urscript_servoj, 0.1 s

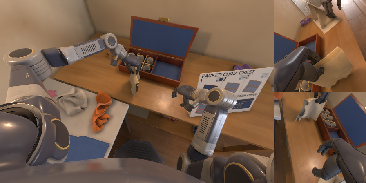R joints 3 6 8 120 25 -97 -36, 404 -175 932, 0 0 -100, 82 58 0, 46, tips 14 16 124, 24 77 125, 7 77 125, -10 40 66, -21 39 60. L joints 38 83 -97 73 115 -55 -55, 543 105 958, 0 0 -100, -20 98 0, 0, tips 15 -44 122, 22 -59 125, 5 -58 124, -10 -43 56, -22 -41 51. Torso joints 629. Base. Head 9 59. Camera 101 11 1475, 51 8 -86, 16 -99 0
servoj([0.0570, 0.0988, 0.1331, 2.0939, 0.4430, -1.6977, -0.6353]) # right
rq_move(134) # right
set_thumb([0.014, 0.016, 0.124]) # right
set_index([0.024, 0.077, 0.125]) # right
set_middle([0.007, 0.077, 0.125]) # right
set_ring([-0.010, 0.040, 0.066]) # right
set_little([-0.021, 0.039, 0.060]) # right
servoj([0.6601, 1.4409, -1.7009, 1.2676, 2.0027, -0.9678, -0.9538]) # left
rq_move(255) # left
set_thumb([0.015, -0.044, 0.122]) # left
set_index([0.022, -0.059, 0.125]) # left
set_middle([0.005, -0.058, 0.124]) # left
set_ring([-0.010, -0.043, 0.056]) # left
set_little([-0.022, -0.041, 0.051]) # left
set_torso([0.629])
set_base([0.000, 0.000, 0.0000])
set_head([0.1572, 1.0244])

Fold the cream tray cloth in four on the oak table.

rq_move(133) # right
set_thumb([0.015, 0.017, 0.124]) # right
set_index([0.024, 0.076, 0.125]) # right
servoj([0.7218, 1.4391, -1.6943, 1.2668, 1.9835, -0.9572, -0.9155]) # left
set_thumb([0.018, -0.066, 0.111]) # left
set_index([0.021, -0.046, 0.120]) # left
set_middle([0.005, -0.046, 0.118]) # left
set_ring([-0.011, -0.043, 0.056]) # left
set_base([0.000, 0.000, -0.0001])
